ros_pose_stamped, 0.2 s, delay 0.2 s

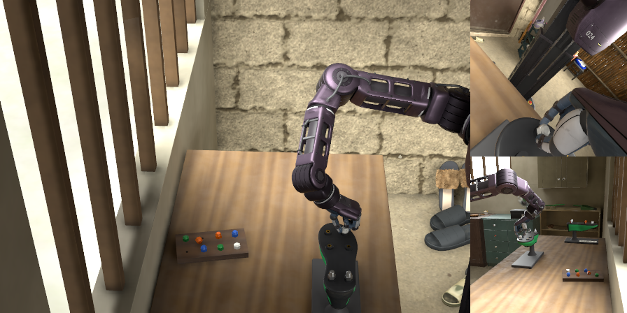R 416 -165 167, -1 0 -100, -87 49 0, 4, tips 12 26 103, 17 49 105, 6 36 60, -8 34 54, -18 33 49. Base. Camera 1427 904 1451, -44 -68 -59, -83 56 -3
pose: {position: {x: 0.4158, y: -0.1650, z: 0.1674}, orientation: {x: 0.504, y: -0.864, z: -0.002, w: 0.002}}
gripper: {position: 0.0037}
thumb: {thumb_x: 0.0124, thumb_y: 0.0264, thumb_z: 0.1033}
index: {index_x: 0.0174, index_y: 0.0491, index_z: 0.1050}
middle: {middle_x: 0.0057, middle_y: 0.0363, middle_z: 0.0597}
ring: {ring_x: -0.0082, ring_y: 0.0337, ring_z: 0.0538}
little: {little_x: -0.0181, little_y: 0.0331, little_z: 0.0486}
base: {forward: 0.0000, left: 0.0000, turn_left: 0.000}

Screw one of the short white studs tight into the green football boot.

pose: {position: {x: 0.4147, y: -0.1660, z: 0.1671}, orientation: {x: 0.107, y: -0.994, z: -0.001, w: 0.002}}
gripper: {position: 0.0003}
thumb: {thumb_x: 0.0155, thumb_y: 0.0443, thumb_z: 0.0974}
index: {index_x: 0.0174, index_y: 0.0290, index_z: 0.0960}
middle: {middle_x: 0.0057, middle_y: 0.0364, middle_z: 0.0554}
ring: {ring_x: -0.0082, ring_y: 0.0337, ring_z: 0.0511}
little: {little_x: -0.0173, little_y: 0.0331, little_z: 0.0463}
base: {forward: 0.0001, left: 0.0000, turn_left: 0.000}
